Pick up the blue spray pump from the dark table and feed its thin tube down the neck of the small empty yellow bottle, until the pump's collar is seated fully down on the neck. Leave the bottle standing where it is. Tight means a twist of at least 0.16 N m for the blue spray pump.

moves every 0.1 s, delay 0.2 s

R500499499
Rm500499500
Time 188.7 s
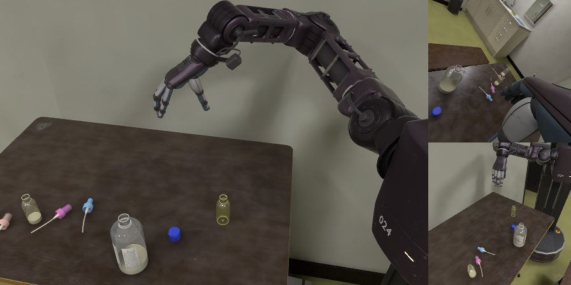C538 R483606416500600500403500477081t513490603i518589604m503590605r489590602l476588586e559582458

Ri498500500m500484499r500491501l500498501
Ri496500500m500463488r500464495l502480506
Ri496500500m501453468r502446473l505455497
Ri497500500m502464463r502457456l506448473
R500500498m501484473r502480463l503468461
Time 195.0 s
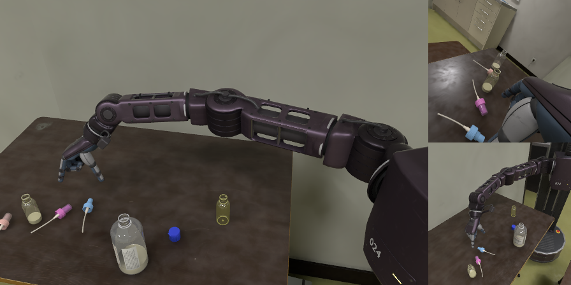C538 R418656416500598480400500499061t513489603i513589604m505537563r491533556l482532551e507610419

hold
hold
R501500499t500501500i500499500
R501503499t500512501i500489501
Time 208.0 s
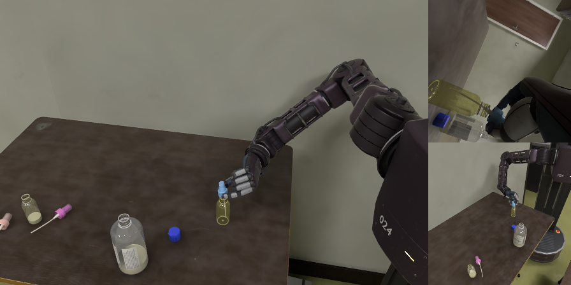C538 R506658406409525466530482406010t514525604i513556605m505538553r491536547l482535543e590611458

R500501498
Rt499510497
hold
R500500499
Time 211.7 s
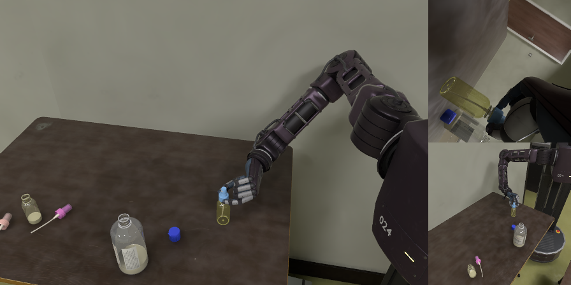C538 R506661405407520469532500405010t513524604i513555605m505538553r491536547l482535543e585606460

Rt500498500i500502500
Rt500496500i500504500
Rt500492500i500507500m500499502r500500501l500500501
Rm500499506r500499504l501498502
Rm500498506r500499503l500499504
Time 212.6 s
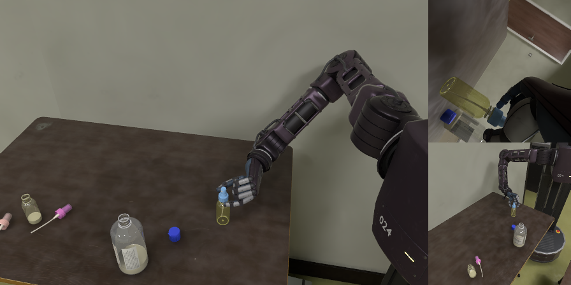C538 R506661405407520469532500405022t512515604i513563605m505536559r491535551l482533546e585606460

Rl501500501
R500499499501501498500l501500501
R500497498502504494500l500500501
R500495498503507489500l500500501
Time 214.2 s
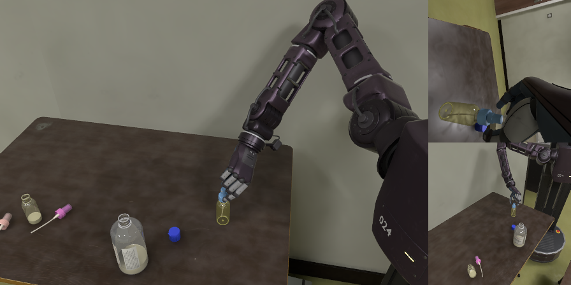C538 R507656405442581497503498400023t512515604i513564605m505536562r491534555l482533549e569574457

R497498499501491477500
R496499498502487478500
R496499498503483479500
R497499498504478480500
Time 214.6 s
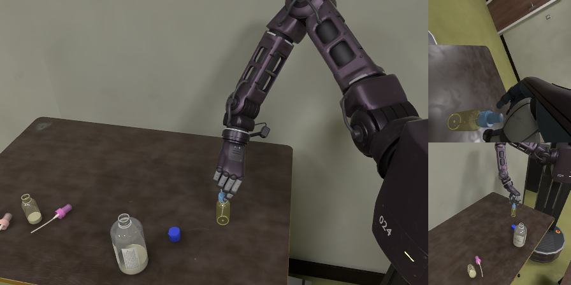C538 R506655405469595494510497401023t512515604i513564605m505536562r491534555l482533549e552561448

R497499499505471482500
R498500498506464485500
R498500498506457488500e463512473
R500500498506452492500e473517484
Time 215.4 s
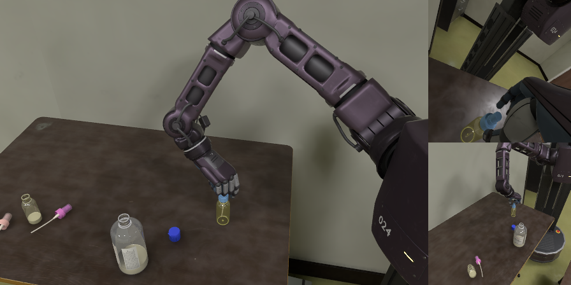C538 R506656405507600504587496450023t512515604i513564605m505536562r491534555l482533549e521562427

R501500499497441500500
R501500499496447499500
R501499499496458498500e497496489
R501499500497473499500
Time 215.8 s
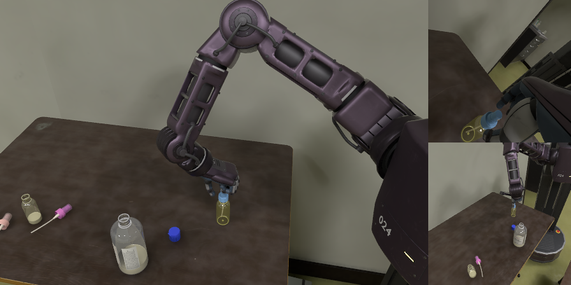C538 R505656404503600506597496525023t512515604i513564605m505536562r491534555l482533549e515562417

R501499500499487500500e501501503
hold
hold
hold
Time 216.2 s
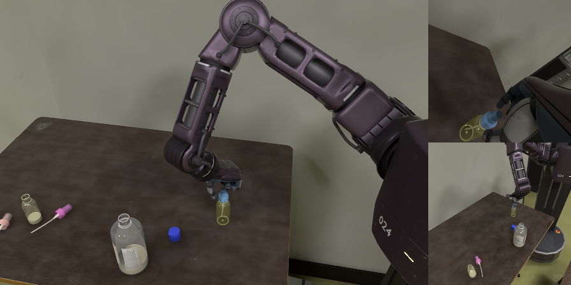C538 R505655404503600504583496555023t512515604i513564605m505536562r491534555l482533549e514560414

hold
R501500499500500500500
R501500500t500505500i499495500
R501501501
R501501501i500495500
Rt500504500i500494500
Rt500504500i500494500
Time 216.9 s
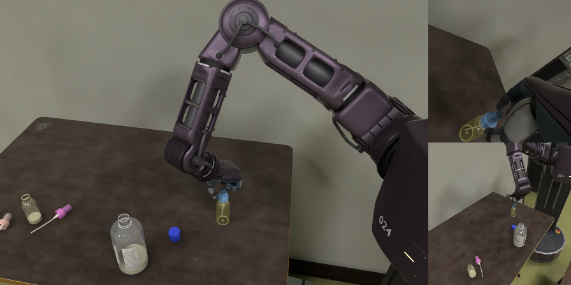C538 R505656405503600504583496555018t512518604i512560605m505536562r491534555l482533549e514561415

R501500499i500494500
Rt500504500i501494500
Rt500504500i501494500
Rt500504500i501494500
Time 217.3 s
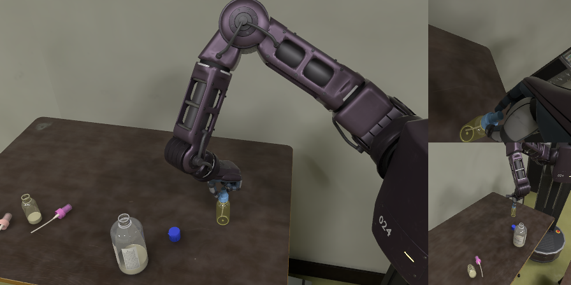C538 R505656405503600504583496555011t513522604i513554606m505536562r491534555l482533549e514561415

R501500499t500504500i501494500
R500502499t500503499i500496498
R500504500t501507498i501492497m500500498r500500499l501500499
R499505500t501512496i502488495m500500497r500500497l501500498
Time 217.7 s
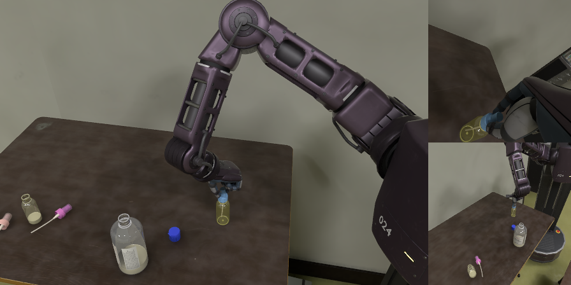C538 R505656405503600504583496555005t513525605i513549606m505536562r491534555l482533549e514561415

R499507500
R499508500i502486495m500500497l501500498
Rm500500497r500500498l501500498
Rt501511497r500500498
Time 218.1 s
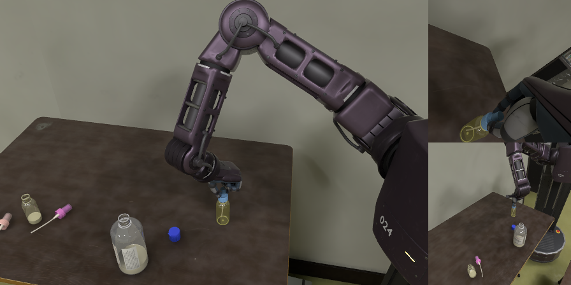C538 R505657405503600504583496555004t513527604i513549606m505536560r491534553l482533548e514562415

Rm500500497r500500498l500500498
hold
R499508499500502500500m500500497r500500498l500500498
R499508499501511501500
R499508499502523501500
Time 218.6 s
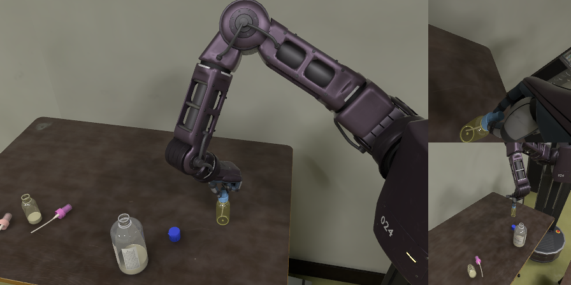C538 R506657405503600504583496555004t512527604i513549606m506537556r492534551l482533545e514562415

R499508499503538502500m500501498r500501498l500501499
R499508499504548501500
R499508499505554501500
R498508499506556500500
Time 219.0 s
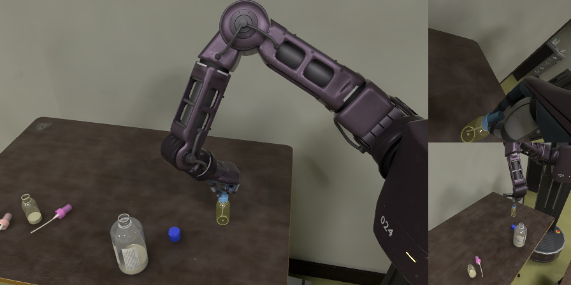C538 R506657405502600506595496532004t511527604i513549606m506537554r492534549l482533544e514563417

R498508499506556499500
R497508500506556497500
R497509500505556496500
R497509501504556496500
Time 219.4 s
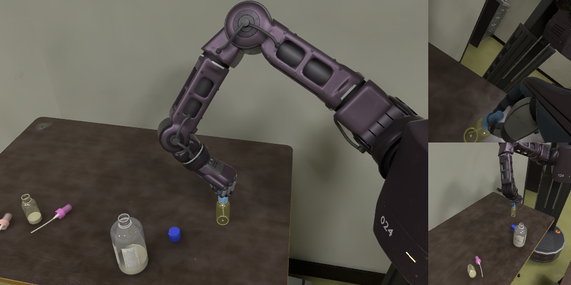C538 R506657405508599510592496462004t511527604i513549606m506538553r492534548l482534543e518566425

R497509502503556495500
R497509503502556494500
R498509504501556494500
R499509504501556494500
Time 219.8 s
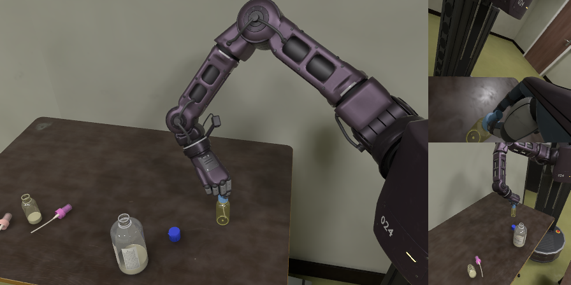C538 R505657404519598505544496410004t512527604i513549606m506538553r492534548l482534543e525567434

R499509504499556494500
R500509504498556494500
R501509505497557494500
R502508505496555494500
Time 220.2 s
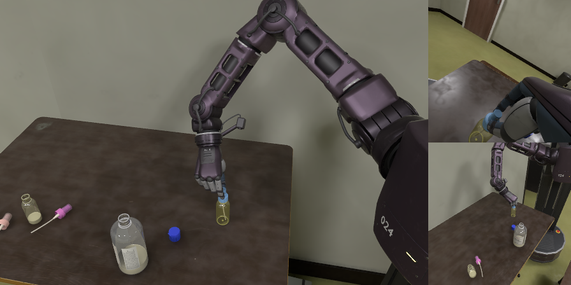C538 R505657405524596489473496404004t513527604i513549606m506538553r492534548l482534543e537566444

R502508504496547496500
R503509502497536497500
R502508501499521498500
R501508500
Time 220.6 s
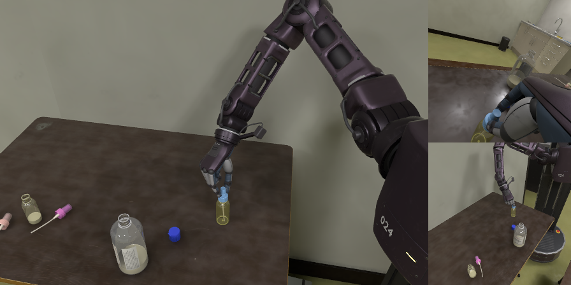C538 R504657406515594469417495444004t514527604i513549606m506538553r492534548l482534543e553567451

hold
hold
hold
R501506500t500505499i501493498r500501500
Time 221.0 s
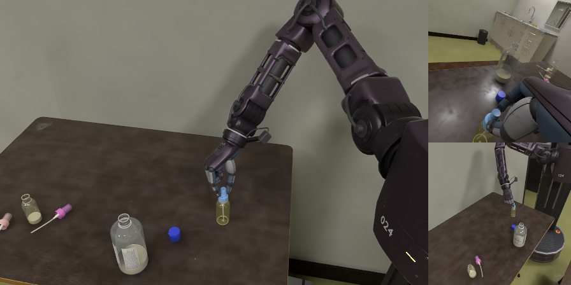C538 R505657406510593465409495460004t514527604i513549606m506538553r492534548l482534543e558569454

R500504499500501499500t499500500i500499500r500500499
R500502499t500498500i500502500r500499500
R500500498t500496500i500504500r500499500
R501498498
R500495498501498500500
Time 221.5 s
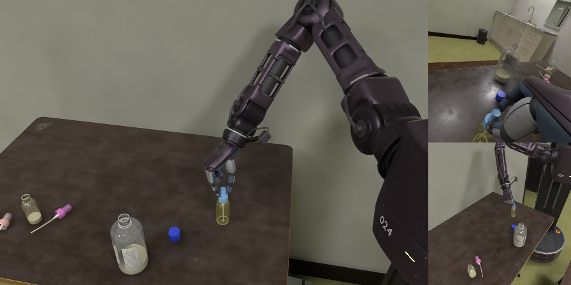C538 R505657406511593465408496460006t514526604i513550606m506538553r492534548l482534543e558568454

R499495498502485501500t500501500i499503500m500500501r500500501l500500501
R499497498503469502500t499502500m500499504r500500502l500499503
R498499497504453503500r500500504
R498500496504445504500m500499506l501499505
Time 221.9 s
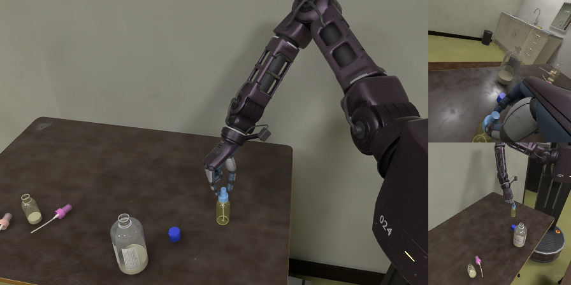C538 R505656406514594468413496450010t514523604i513554606m506538553r492534548l482534544e556566452

R500500496504440505500t499500501
R501500496503440506500r500501503
R502499496501439506500m500501503
R502499496500440506500m500500502r500500503l500500501
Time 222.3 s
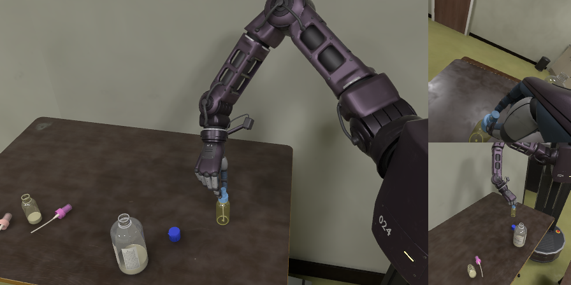C538 R505656405525596488468496405009t513524604i512555606m506536559r492534552l482533549e541563444

R502499497499440506500
R502500498497440506500m499500501
R502500499496440505500
R503500499495440504500
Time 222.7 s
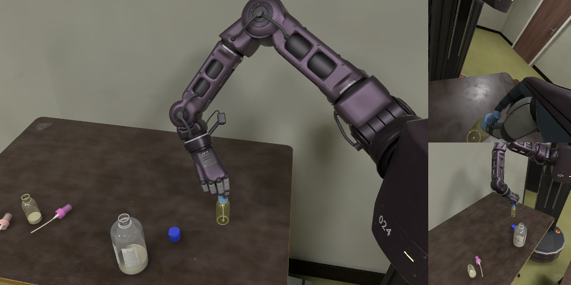C538 R505656405518598506546497411009t512524605i512555606m506536561r492534555l482533550e527566436

R502499499495440503500m500500501
R502499499494439502500
R501499500494440500500
R501499500494442499500
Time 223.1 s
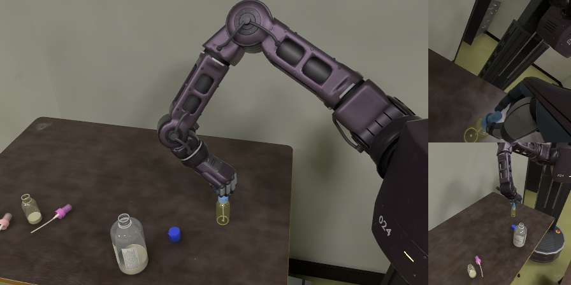C538 R505656405506599510596496472009t512524605i512555606m505536562r492534555l482533550e519565426

R500499500495450499500
R500499499496461499500
R501500499497477499500
R501500499
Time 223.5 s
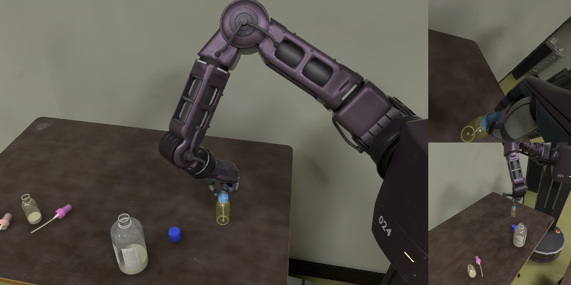C538 R505655405502600505590496543009t512524605i512555606m505536562r492534555l482533550e515562418

hold
hold
hold
hold
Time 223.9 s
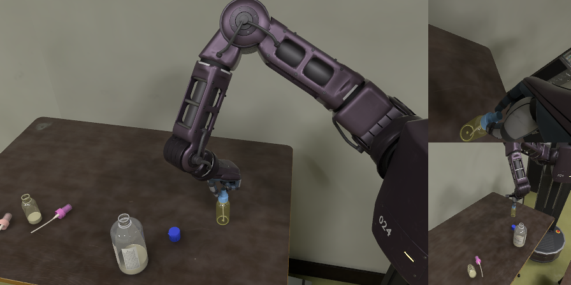C538 R505656405503600503583496555009t512524605i512555606m505536562r492534555l482533550e515561416

R502500500
hold
R502499500
hold
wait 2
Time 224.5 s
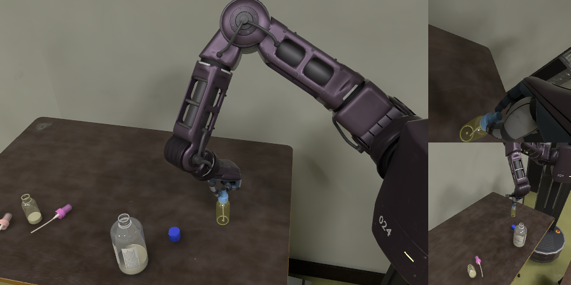C538 R505656405503600503584496555009t512524605i512555606m505536562r492534555l482533550e515561416

R501502499t500507500i501493500
R501503499
R501504499t500507499i501493499
R501503499
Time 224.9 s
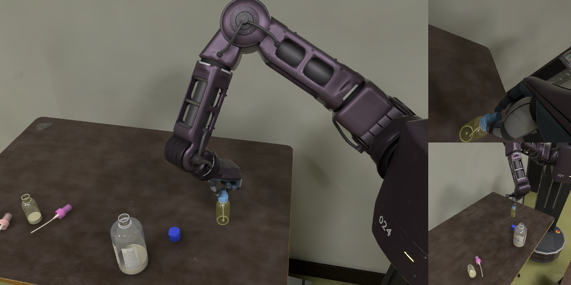C538 R505656405503600503584496555007t512525605i513554606m505536562r492534555l482533550e515561416

R501504500t501509497i501491497m500500498r500500499l500500499
R500506500t501513495i502487495m500500497r500500497l500500498
R500507500t501514495i502486495l501500498
R500508499m500500497l501500498
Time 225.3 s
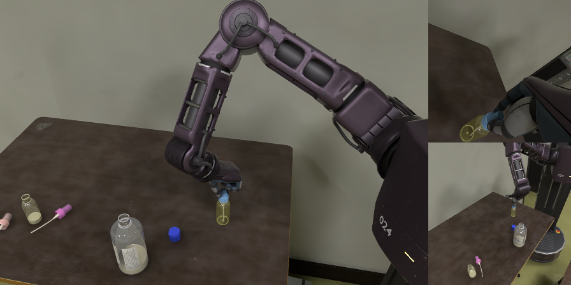C538 R505657405502600503584496555003t512528605i513551606m505537562r492534555l482533549e514562416

R500508500t502513496r500500498l501500498
Rm500500497r500500498
hold
Rm500500497r500500498l500500498
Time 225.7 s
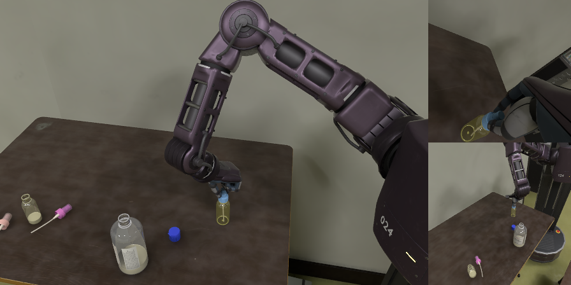C538 R505657405502600503583496555003t512528604i513550606m505537558r492534551l483533546e514562416

hold
R500508499501506500500
R500508500502516501500m500500498r499501498l500501499
R500508500503530501500
R500508500504543502500
R500509500505551501500m500501498r500501499l500501499
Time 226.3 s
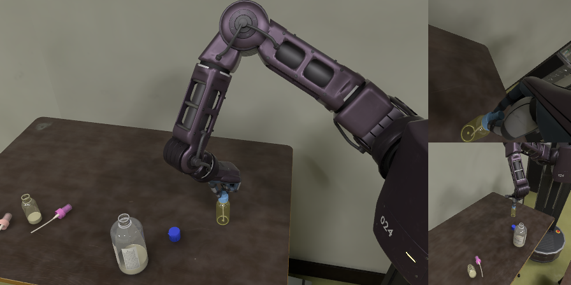C538 R505657405502600504588496548003t512528604i513550606m505537555r492534549l482533544e514563416

R499509500506554500500
R499509500506556499500
R499509500506555498500
R498509501506555498500
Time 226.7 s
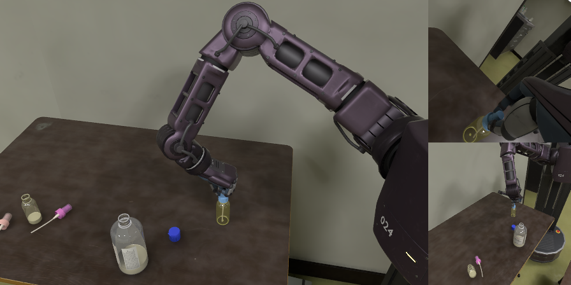C538 R505657405505600508599496489003t512528604i513550606m505538553r492535548l482535543e516566423

R499509501505556496500
R499508502504556495500
R499508503503556495500
R499509503502555494500
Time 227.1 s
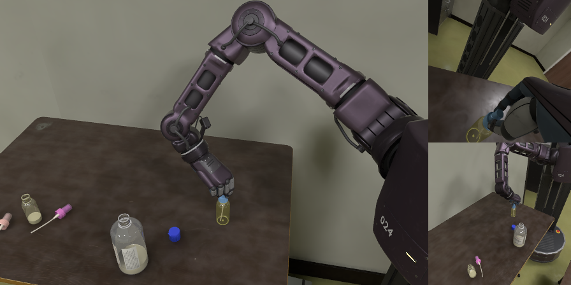C538 R505657405514599509568496427003t512529604i513551606m505538552r492535548l482535543e522567431

R500508503501555494500e529501523
R500508503500555494500
R501508503499556494500
R501508504498556494500
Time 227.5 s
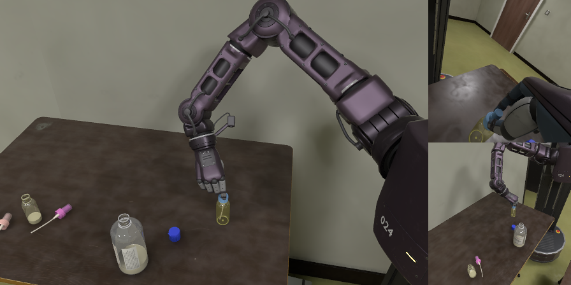C538 R505657405524597496502496400003t513529604i513551606m505538552r492535548l482535543e533567441

R502508504497555494500
R502508503497551495500
R502508503497543497500
R502508502498529498500
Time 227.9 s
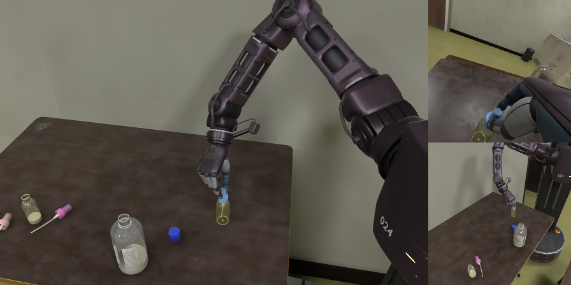C538 R505658406521595476436495423003t514529604i513551606m505538552r492535548l482535543e546566448

R501508501499515498500
hold
hold
hold
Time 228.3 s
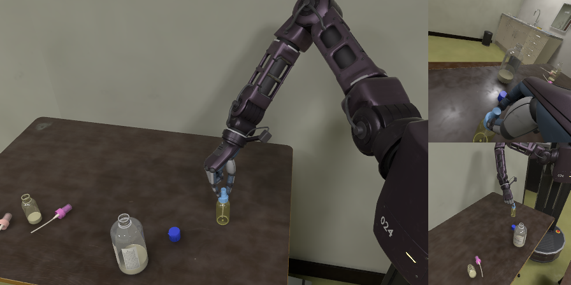C538 R505658406512593466410495456003t515529604i513551606m505538552r492535548l482535543e557568453

R501506500t499506498i501493498
R501504500t500499500i500499500
R501502499t500498500i500502500
R501500499t500496500i500504500
R501497499
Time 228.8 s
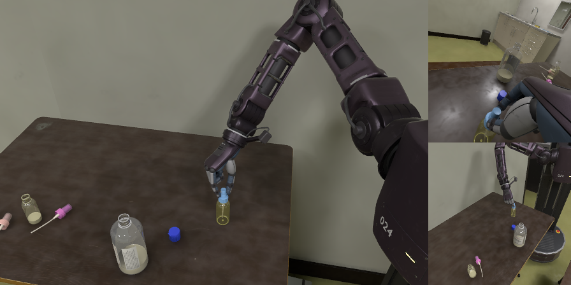C538 R505658406512593465410495457003t515529604i513552606m505538552r492535548l482535543e557568453

R500495499501497500500
R499495498502485501500m500500502r500500501l500500501
R498497497503471502500t499499500m500499506r500498503
R497499496503458503500m500498506r500499505l500499504
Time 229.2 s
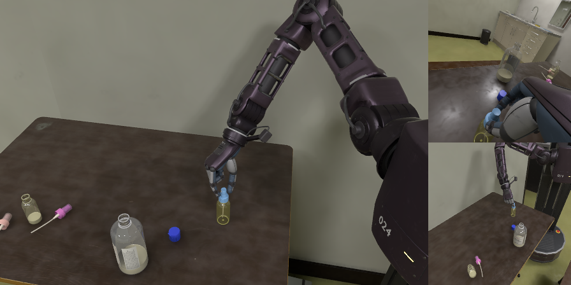C538 R506657406512593466410496456009t515525604i513555606m505538552r492535548l482535543e557567453

R498500496504450504500i500499499m500500503l500499503
R499500496503444505500t499499500m500499503r500500502
R500500496503444505500m500499503r500500502l501499503
R500500496501444506500m500499503
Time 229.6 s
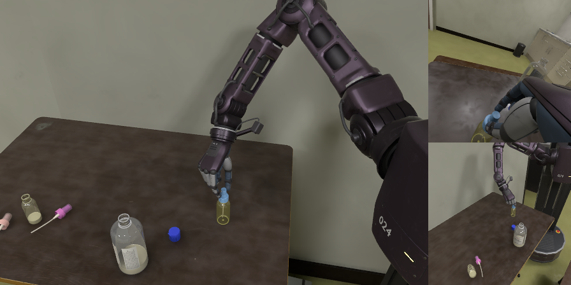C538 R505656405522595479442496419009t514525604i513556606m505536558r492534552l482534546e545563447

R501499497500445506500m500500502r500500502
R502499497499444506500r500500502l500500501
R502499497498444505500m500501501l500500501
R502500498497445505500
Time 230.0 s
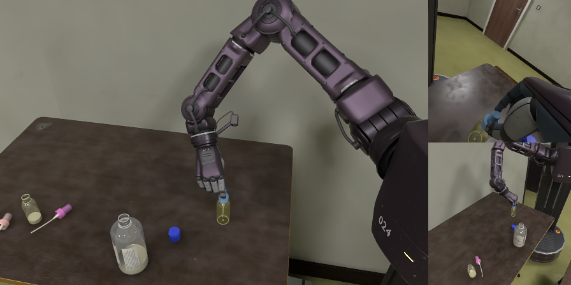C538 R505656405523597499512496401009t513524604i513555605m505535561r492534554l482533549e532566439

R502500499496445504500m500501501
R502499499495444504500
R502499499495444503500
R502499499494445502500
